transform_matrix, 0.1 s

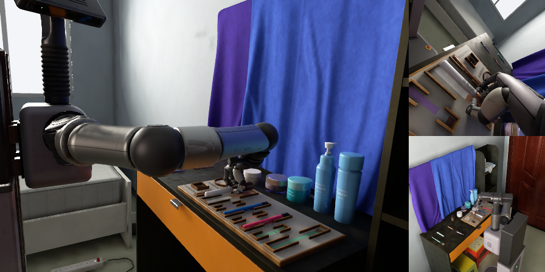R 457 -270 772, 0 0 -100, 7 100 0, 4, tips 14 26 90, 15 49 91, 6 37 55, -8 35 48. Base. Camera 6 -849 1061, 51 84 -18, 86 -51 3
matrix: -0.997 0.073 -0.001 0.457 0.073 0.997 0.002 -0.270 0.002 0.002 -1.000 0.772; gripper: 0.004; thumb: 0.014 0.026 0.090; index: 0.015 0.049 0.091; middle: 0.006 0.037 0.055; ring: -0.008 0.035 0.048
base: 0.000 0.000 0.000

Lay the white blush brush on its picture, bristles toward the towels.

matrix: -0.998 0.064 0.004 0.457 0.064 0.998 -0.004 -0.272 -0.004 -0.004 -1.000 0.766; gripper: 0.000; thumb: 0.014 0.030 0.089; index: 0.016 0.046 0.090
